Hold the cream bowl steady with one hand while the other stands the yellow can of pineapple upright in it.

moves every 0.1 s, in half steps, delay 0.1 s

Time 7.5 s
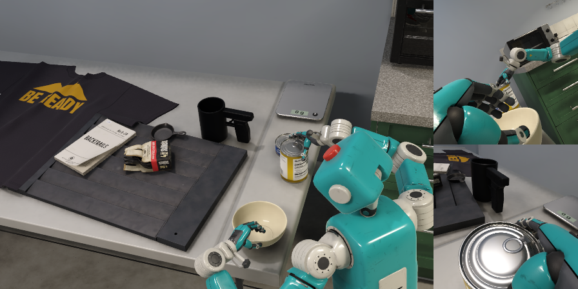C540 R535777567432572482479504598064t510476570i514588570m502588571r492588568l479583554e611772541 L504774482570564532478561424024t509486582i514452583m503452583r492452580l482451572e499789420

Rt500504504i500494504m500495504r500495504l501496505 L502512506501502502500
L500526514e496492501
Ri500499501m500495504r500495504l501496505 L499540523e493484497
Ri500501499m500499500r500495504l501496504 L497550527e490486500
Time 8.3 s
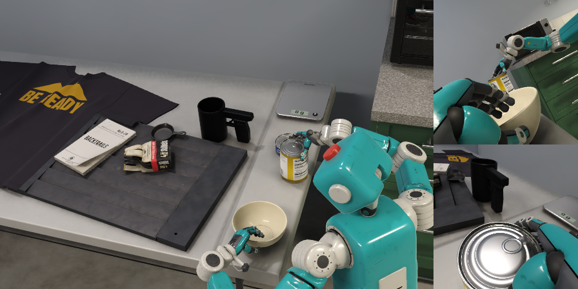C540 R535777567432572482479504598064t510481575i514585571m503584574r491581574l481575563e611772541 L503787489570564531477562425024t509486582i514452583m503452583r492452580l482451572e497788421

Rt502533509i499482508m500488504r501495502 L502508503
Rt502534507i499482507m500488503r501494503
Rt501533504i499480507m500487504r500494502l500500499
Rt499532503i500479507m500486504r500494503
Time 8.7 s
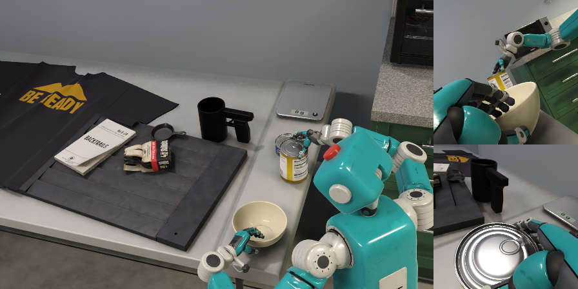C540 R535777567432571482479505598064t513492580i513582574m502582575r491579575l482575563e611772541 L503788490570564531477562425024t509486582i514452583m503452583r492452580l482451572e497788421

Ri500478507m501484504r501493503l500499500
Rt498530502i500477507 Lt501495500i500506500m500505500r500505500l500505500
Rr501492503
Lt500495500i500506500m500505500r500506500l500505500
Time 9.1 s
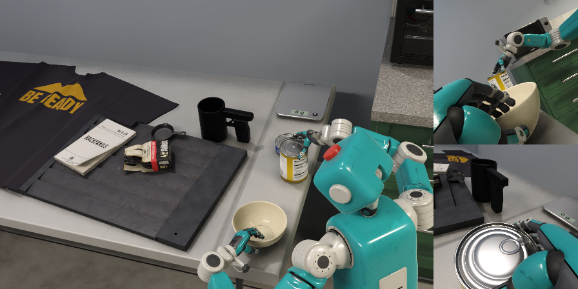C540 R535777567432572482479504598064t511493580i514581574m503581576r492579575l482572565e611772541 L503788490570564531477562425017t510482582i514457583m503455583r492455581l482454572e497788421

Lt500496500i500506500m500505500r500506500l500505500
Lt500496500i500506500m500505500r500506500l500505500
Lt500496500i500506500m500506500r500506500l500505500
Lt500496500i500501499m500506500r500506500l500505500
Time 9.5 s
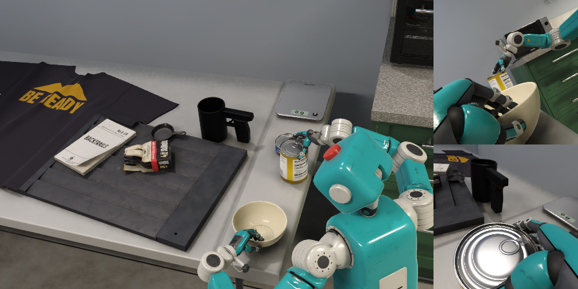C540 R535777567432572482479504598064t511492580i514581574m503580576r492578575l482573565e611772541 L503788490570564531477562425007t510478582i514461584m503461583r492463581l481460572e497788421

Lt500495500m500506500r500505500l500505500
Lt500495500m500505500l501505500
Lt500495500m500502499
L502500499t500496498i500505499m500502498r500503500l500504500
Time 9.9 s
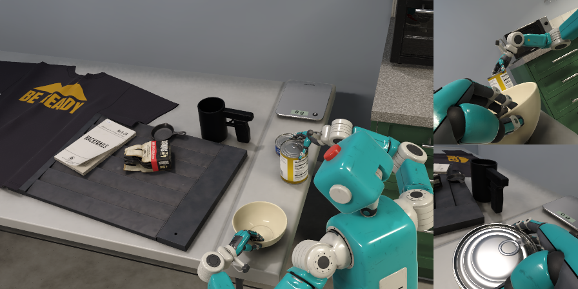C540 R535777567432572482479504598064t511491580i514580575m503580576r492577576l482573565e611772541 L503788490570564531477562425002t510474583i514460583m502465584r492467581l482466572e497788421

Lt501491496i499508498m500504497
R500496500 Lt501486493i499510496m501506496l501501500
R500490500 Li499509497m501505498r501503498l502502499
R502478499 Li500508497m501505498r501504498
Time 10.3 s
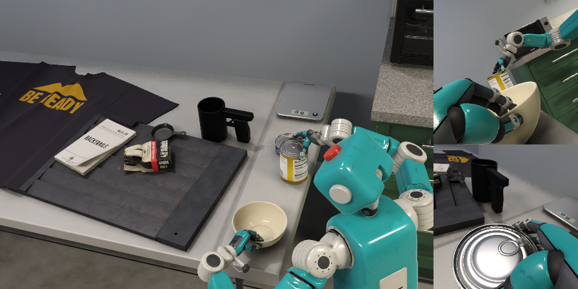C540 R535777567433572482479505598064t510491580i514580575m503579577r492577576l482573564e610771541 L503789490570564531477562425000t511473582i513462583m503466583r491469581l482467572e497788421

R503462498 Lt499491496i500505498m500504498r501503499l500501499
R504456495 Lt499490496i500506498m500505498
R502462496t504532502i501480506m500487503r501493503 Lt499488495
R503470498 Lt499491496i500505498m500504498
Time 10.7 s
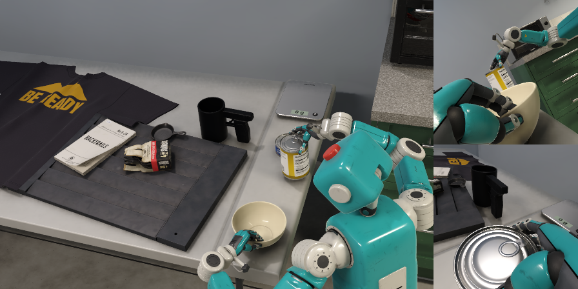C540 R535770567433572482479505598064t509491580i514579575m502579577r491577576l482573564e609768542 L503789490570564531477562425000t511473582i513462583m503466583r492469581l482468572e497788421

hold
hold
hold
hold
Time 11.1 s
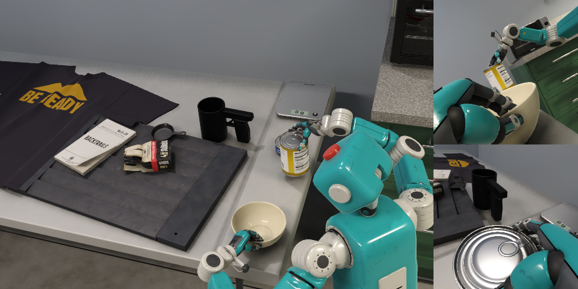C540 R535768567432572482479505598064t510491580i514579575m502579577r491577576l482573564e609767542 L503789490570564531477562425000t511474582i513462583m503466583r492470581l482468572e497788421

Ri500480506r500492503
R501494494500498500500
R498490487501496502500
R493484476501492502500 Lt498491497m500503499
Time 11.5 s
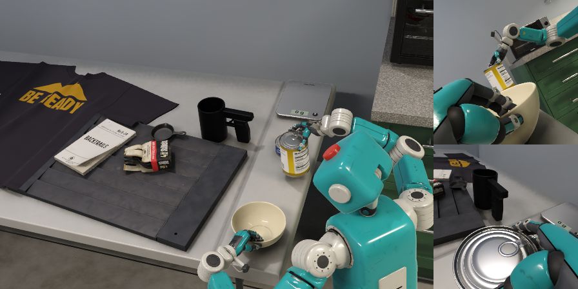C540 R534768566433571481478504597064t510491580i513579576m502579577r490577577l482573564e609767542 L503789490570564531477562425000t511474582i513462583m503466583r492470581l482468572e497788421

R484478464501488502500
R477472450498482501500
R470468438498478501500
R467464430500476503500
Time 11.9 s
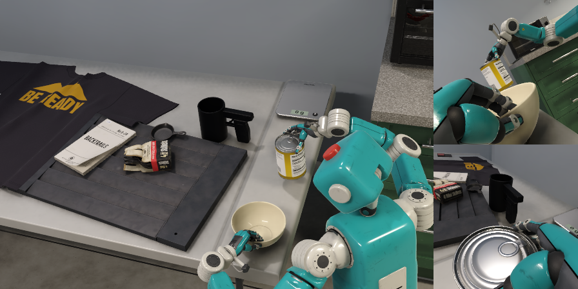C540 R529763556435571473466505594064t510491580i513579576m502579577r490577577l482573564e605765543 L503788490570564531477562425000t511473582i513462583m503466583r492470581l482468572e497788421

R466462428500476503500
R465464427500474503500
R464470425498474504500
R463478423498474504500
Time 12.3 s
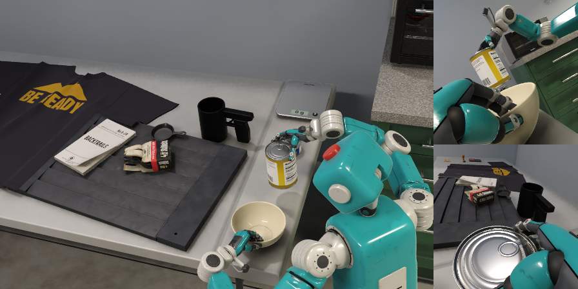C540 R521757541440569461449504586064t510491580i513579576m502579577r490577577l482573564e597761542 L503789490570564531477562425000t511473582i513462583m503466583r492470581l482468572e497788421

R464484422500474503500t502531502r502492503
R464490422500472503500
R464494422500472503500
R461500422500474503500
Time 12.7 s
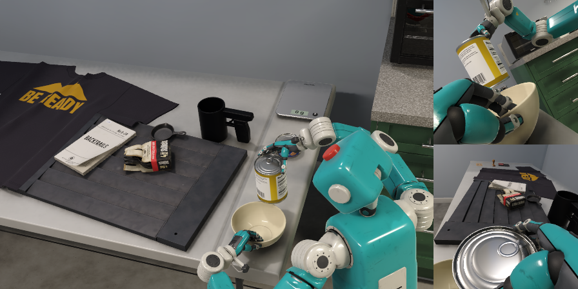C540 R513755524447568449433504574064t510491580i513579576m502579577r491577577l482573564e587760540 L503789490570564531477562425000t511473582i513462583m503466583r492469581l482468572e497788421

R461502422498474504500 Lt497491497i500505499r500503498
R468516432498476504500
R478540449498482501500
R490556468500490500500t501532502i501481505m501488502r501494502 Lt498490496i500506498m500504498
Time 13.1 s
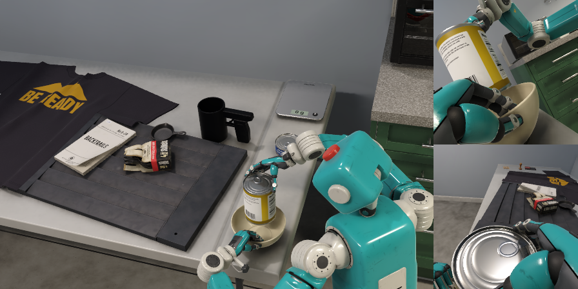C540 R505760510455567440422504562064t511490580i513579576m502579577r491576577l482573564e579762538 L503789490570564531477562425000t510473582i514462583m503466583r491470581l482468572e497788421

R498554487
R502544496 Lt498488495
R504532499
R504522499 Li500507498
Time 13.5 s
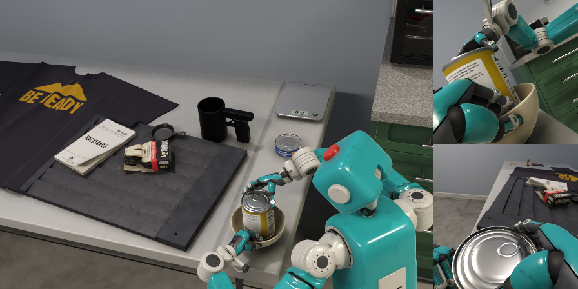C540 R505770508456567440421503561064t509490580i514579576m502579577r491577577l482573564e579768538 L503789490570564531477562425000t510473582i514462583m502466583r491470581l482468572e497788421

R504514499 Li500507497
R503508498
Li500508497m500505498
R504500499 Lt498488494
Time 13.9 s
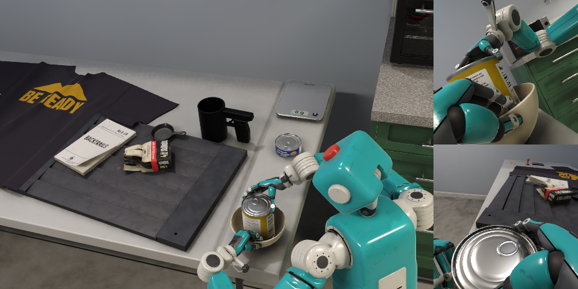C540 R505772508456567440421503561064t511491580i514579576m503579577r492577577l482573564e580770538 L503789490570564531477562425000t510473582i514462583m502466583r491470581l482468572e497788421

Lm501505497
hold
R503500498t501526503i499486504m500490502r500494502
Rt500508502i500495502m500497501r500498501
R503496498t500499499i500501499m500501499r500501499
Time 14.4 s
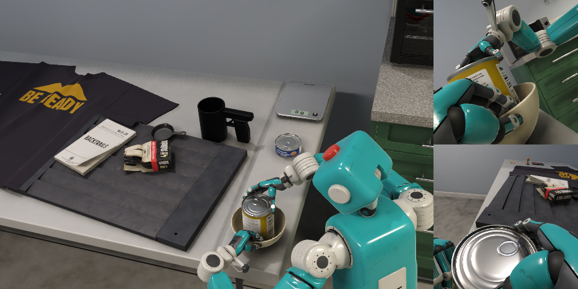C540 R505773508456567440421503561064t511490580i514580575m503579577r491577577l482573564e580770538 L503789490570564531477562425000t510473582i515462583m503466583r491470581l482468572e497788421

Rt499497499i500503498m500503498r500503498l500503497
Rt500495497i500505497m500505496r500505496
Rt497489491i500506496m500507494r500510493l498511488
Rt499490492m500506496r500509493
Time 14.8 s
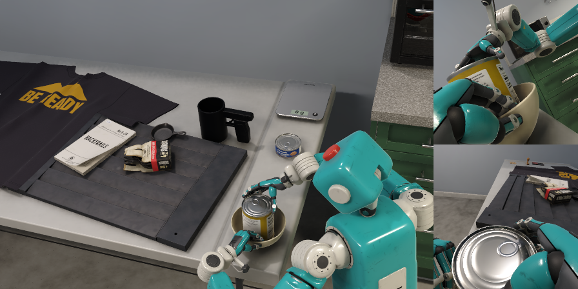C540 R505772508456567440421503561064t510484576i514585572m502585573r491583573l482577561e580770538 L503789490570564531477562425000t510473582i515462583m503466583r491470580l482468572e497788421

Rt500492494m500503498r501505496l498507492
hold
R506496501 Lt498494498i499504499m500502499r501502499
R510490507t501499499 Lt499500500i500501500m500501500r500500501
